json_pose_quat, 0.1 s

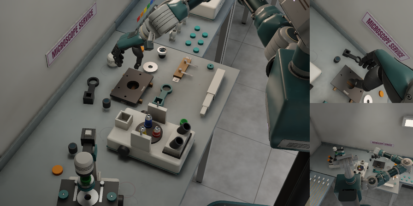R 530 -245 164, 0 1 -100, 99 -15 0, 41, tips 15 20 124, 21 75 126, 4 75 125, -12 77 122, -28 79 109. Base. Camera 385 862 1186, 3 -68 -73, -99 -9 5
{"arm": {"position": [0.530, -0.245, 0.164], "rotation": [0.002, -0.758, -0.653, -0.003], "gripper": 0.041, "thumb": [0.015, 0.020, 0.124], "index": [0.021, 0.075, 0.126], "middle": [0.004, 0.075, 0.125], "ring": [-0.012, 0.077, 0.122], "little": [-0.028, 0.079, 0.109]}, "base": [0.000, 0.000, 0.000]}

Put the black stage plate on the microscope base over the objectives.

{"arm": {"position": [0.545, -0.276, 0.121], "rotation": [0.003, -0.792, -0.611, -0.002], "gripper": 0.044, "thumb": [0.015, 0.017, 0.125], "index": [0.021, 0.076, 0.126], "middle": [0.004, 0.077, 0.125]}}
